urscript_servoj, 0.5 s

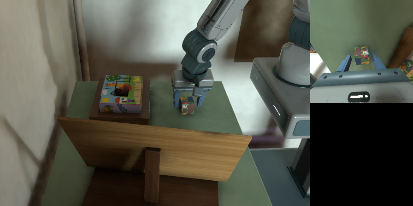R joints -37 30 -18 125 -9 31 -63, 441 92 32, 2 -25 -97, 100 4 1, 62. Torso joints 400. Camera 614 898 612, -7 -81 -58, -100 7 3
servoj([-0.6478, 0.5240, -0.3215, 2.1803, -0.1650, 0.5391, -1.1053])
rq_move(111)
set_torso([0.400])

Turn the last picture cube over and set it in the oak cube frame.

servoj([-0.0435, 0.4583, 0.1125, 2.2467, 0.2144, 0.4213, -1.6604])
